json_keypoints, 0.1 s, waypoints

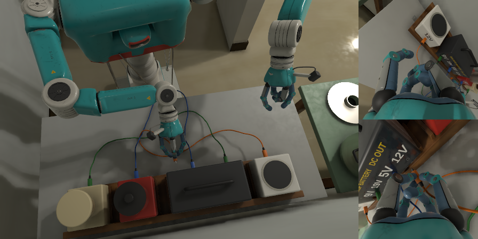R 575 36 65, 76 -7 -65, -65 7 -76, 0, tips 0 -14 123, 12 0 124, 0 -17 79, -10 0 123. L 538 377 188, 66 -6 -75, 75 -5 66, 0, tips 0 -17 96, 21 0 123, 0 16 68, -21 0 123. Base. Camera 724 9 840, -32 9 -94, 26 97 1
{"right": {"points": [484.3, 44.3, 142.9, 581.4, 35.3, 72.3, 568.5, 36.6, 57.1], "thumb": [0.0, -13.6, 123.2], "index": [11.7, 0.0, 124.2], "middle": [0.0, -17.1, 78.8], "ring": [-9.8, 0.0, 123.1]}, "left": {"points": [458.9, 384.0, 277.7, 545.3, 376.6, 194.1, 530.3, 377.5, 180.9], "thumb": [0.0, -17.2, 95.8], "index": [21.5, 0.0, 123.1], "middle": [0.0, 16.1, 68.5], "ring": [-21.4, 0.0, 123.3]}, "base": [0.0, 0.0, 0.000]}

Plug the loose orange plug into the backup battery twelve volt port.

{"right": {"points": [485.3, 43.4, 143.5, 582.3, 35.1, 72.7, 569.3, 36.3, 57.5], "thumb": [0.0, -13.7, 122.6], "index": [-0.7, 0.0, 118.1], "middle": [0.0, -17.1, 78.2], "ring": [1.8, 0.0, 117.2]}, "left": {"points": [458.5, 383.9, 277.5, 545.0, 376.4, 194.1, 529.6, 377.4, 180.6], "thumb": [0.0, -23.1, 85.2], "index": [21.7, 0.0, 123.1], "middle": [0.0, 17.2, 77.2], "ring": [-21.2, 0.0, 123.2]}, "base": [-0.4, 0.0, 0.000]}
